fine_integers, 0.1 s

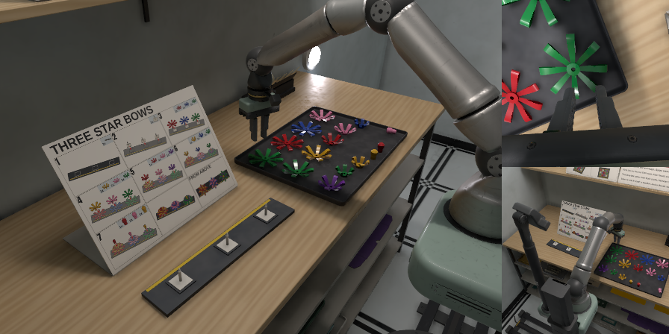R 656 -17 891, 0 1 -100, 36 93 0, 24. Camera 50 863 1455, 49 -68 -53, -81 -59 0
65637,-1728,89110,-5814,-30840,-80,2369

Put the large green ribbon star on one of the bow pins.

67893,-4457,87210,-6363,-30790,24,2370
